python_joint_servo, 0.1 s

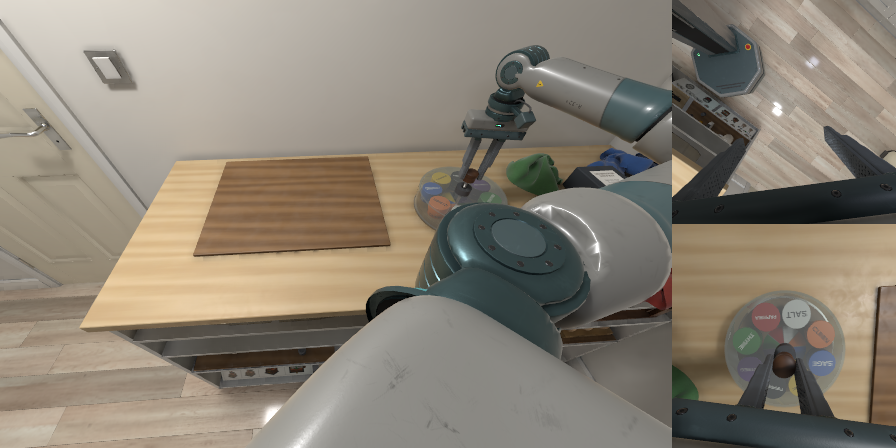R joints 89 123 -85 108 -88 94 -137, 177 -736 135, -1 0 -100, 85 53 0, 34. L joints -1 116 14 129 118 -83 41, 379 422 273, 0 0 -100, 0 100 0, 128. Torso joints 731. Base. Head -51 49. Camera 101 -61 573, 42 -51 -75, -77 -64 0
right.servo_j([1.554, 2.152, -1.488, 1.884, -1.542, 1.638, -2.398])
right.gripper.move(0.034)
left.servo_j([-0.022, 2.017, 0.245, 2.258, 2.052, -1.450, 0.719])
left.gripper.move(0.128)
torso.move(0.731)
base.move(0.000, 0.000, 0.000)
head.move(-0.881, 0.848)

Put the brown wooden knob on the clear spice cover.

right.servo_j([1.554, 2.153, -1.493, 1.886, -1.543, 1.633, -2.396])
right.gripper.move(0.001)
